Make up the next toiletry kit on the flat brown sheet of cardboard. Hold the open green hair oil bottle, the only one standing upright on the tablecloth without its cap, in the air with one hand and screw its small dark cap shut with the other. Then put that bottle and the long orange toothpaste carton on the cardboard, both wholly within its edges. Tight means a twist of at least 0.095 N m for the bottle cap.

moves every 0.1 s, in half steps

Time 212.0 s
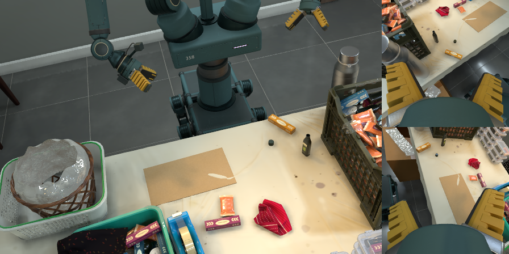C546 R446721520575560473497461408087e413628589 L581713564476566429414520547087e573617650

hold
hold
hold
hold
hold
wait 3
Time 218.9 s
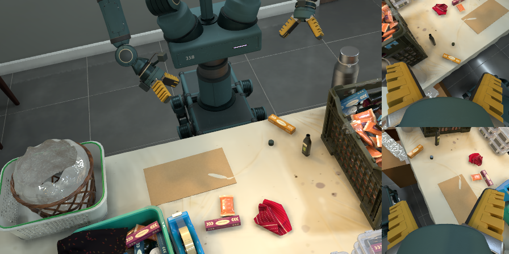C546 R466728512570564469484472405087e418631579 L573714551476572434415517549087e577618640

R604538462516524504500 L460522430513500498500
R601538462516524504500 L463528432513500498495
R599536462517522503500 L467534442513502498500
R604538462517522503500 L468538449513502498493
R601538462516524504500 L477534461510500498500
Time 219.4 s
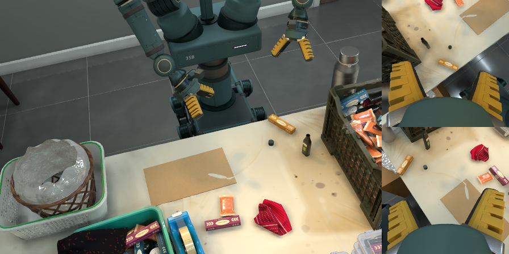C546 R493738502562571467466486407087e429639562 L564722534476579444416512552080e578621619

R601538468514524503500 L483524472507500499500
R602538474514522503500 L493512487
R597542478517522503500
R583536486513518501500e529560453
R562526491504514499500
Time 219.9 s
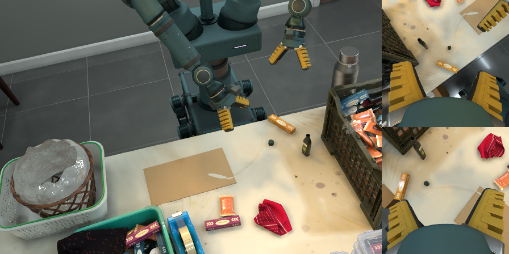C546 R518749497553577466449497414087e443652549 L562725530477581446416511553080e576623613

R544520490501512496500
R545520491500512494495 L496500499
R561530501496512493500
R565534502489514486500e476626456
R569538504483516480500
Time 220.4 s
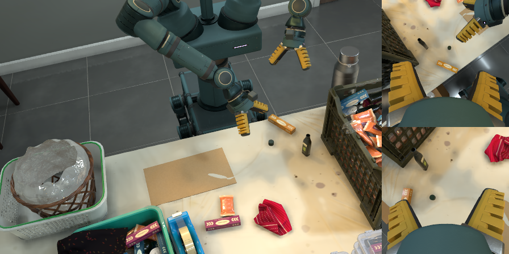C546 R530755496553575460441499419087e439674539 L562725530477581446416511553080e576623613

R581544509479518476500
R594550519477518475492
R594554524477520475500
R588554527477520475497
R571544525481516479500
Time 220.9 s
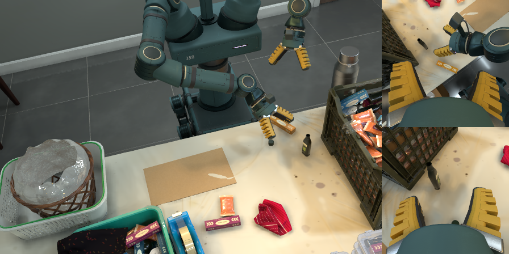C546 R552767499558555439428499430073e447714534 L561725530477581446416511553080e576623613

R553532521487510485500
R527518512491506492500
R509508506
hold
hold
hold
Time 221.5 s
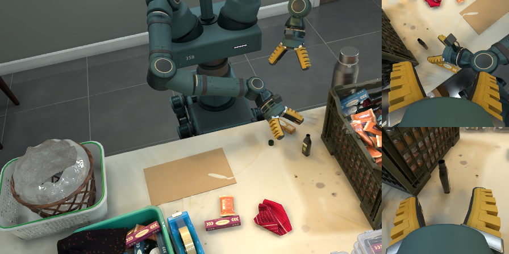C546 R561773502558544431424500436073e453725536 L561725530477581446416511553080e577623613

R500500500 L500500500
hold
hold
hold
hold
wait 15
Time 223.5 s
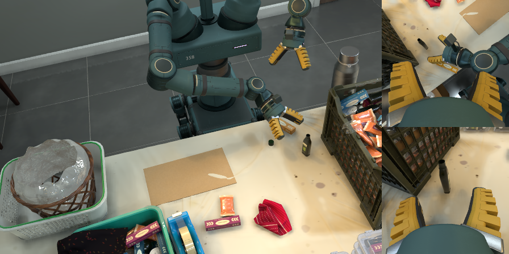C546 R561773502558544431424500435073e453725536 L561725530477581446416511553080e576623613

R503502497500500500495
R514510486494500494500
R525518471487502487490
R534526463481502485500
R536526457480502483491
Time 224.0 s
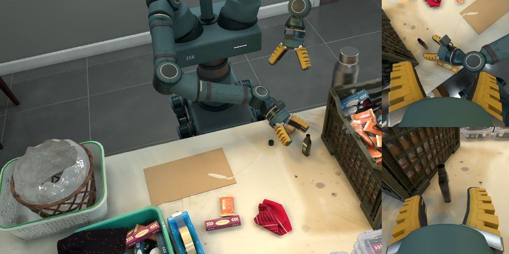C546 R566777496560532427423500436060e456732538 L561725530477581446416511553080e576623613

R536524460483502486500
R532518464490502493490e541520512
R528512469e541498504
R522506471499500499500e537486500
R514504483e523488500
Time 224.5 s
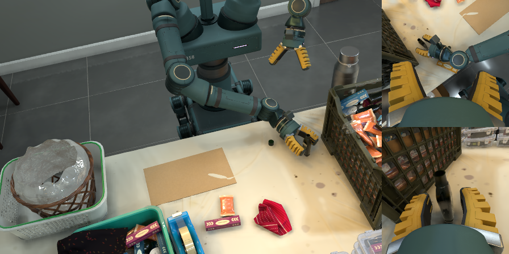C546 R573781488561525425422500437048e467737541 L561725530477581446416511553080e576623613

R504500493
hold
R500500500500500500460
R500500500500500500460
R500500500500500500460
hold
